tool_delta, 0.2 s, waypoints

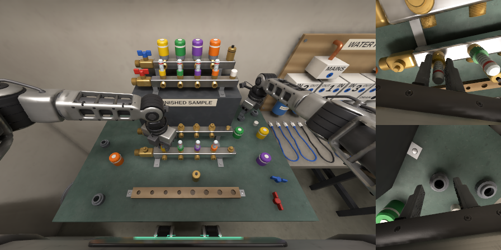R 302 486 486, -9 99 8, 71 0 71, 53. L -97 442 256, 0 100 0, 91 0 -42, 23. Base. Head 0 50. Camera 1330, 0 77 64, 100 0 0

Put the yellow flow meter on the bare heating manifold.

R500500499 L500500498500500500477 B500500500 E500499
